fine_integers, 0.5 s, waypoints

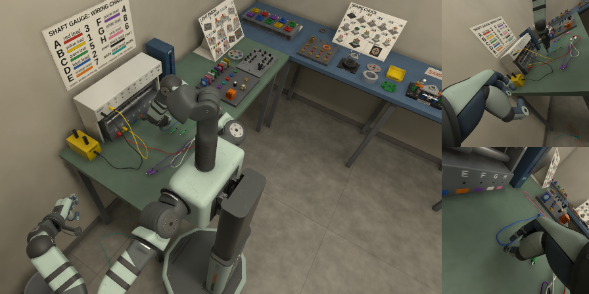R 517 -309 909, 17 4 -98, 20 -98 -1, 5, tips 12 26 104, 13 52 105, 5 37 63, -8 34 55. L 392 303 1100, 5 -41 -91, -67 67 -33, 14, tips 14 -21 90, 14 -58 92, 5 -37 62, -8 -34 56. Base. Camera -226 475 2106, 27 -56 -79, -85 -53 8
51725,-30883,90933,-30885,-3150,-2673,522,1250,2649,10430,1302,5204,10509,501,3658,6264,-825,3384,5521,39206,30254,110003,10715,-27699,6185,1370,1423,-2108,9032,1408,-5807,9163,461,-3670,6234,-818,-3356,5561,0,0,0

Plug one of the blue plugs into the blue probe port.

52587,-31777,87538,-30886,-3152,-2684,577,1249,2627,10434,1286,5263,10518,497,3647,6261,-825,3345,5502,39220,30251,109999,10714,-27690,6186,1329,1426,-2100,9033,1395,-5801,9115,459,-3693,6251,-821,-3332,5559,-11,-2,-4
